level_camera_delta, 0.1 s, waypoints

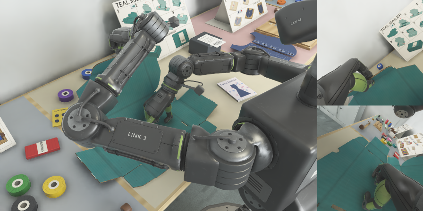R 11 669 675, 0 100 0, -75 0 -66, 30, tips 16 16 107, 16 78 108, 6 43 75, -10 40 67, -22 39 60. L -103 452 787, -21 95 23, 63 31 -71, 0, tips 13 -40 124, 19 -52 126, 4 -53 124, -10 -41 58, -21 -41 53. Base. Camera 669, 1 65 76, 100 -2 0

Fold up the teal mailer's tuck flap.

R501518504500500499501t496499502i500499501m500500500r500500500l500501500 L550474444509500507500t505473487i501517493m501511494r499499498l500499498 B500500500
